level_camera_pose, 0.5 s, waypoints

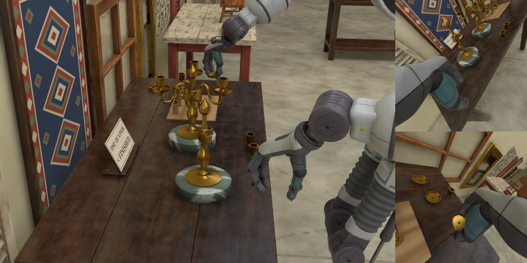R 74 662 2002, -2 100 4, -49 -4 87, 51, tips 22 19 153, 30 91 155, 6 90 155. L 194 604 975, 1 100 0, 81 -1 -59, 50, tips 21 -23 153, 30 -93 154, 6 -93 154. Camera 741, 0 43 90, 100 -1 0
R519665751498600504451496587051t500500500i500500500m500500500 L549651494501600500581499441050t500500500i500500500m500500500

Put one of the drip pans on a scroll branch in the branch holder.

R518654723497600503451496587036t501513499i500492499m500495499 L548651494501600500581499441050i500501500m500500501
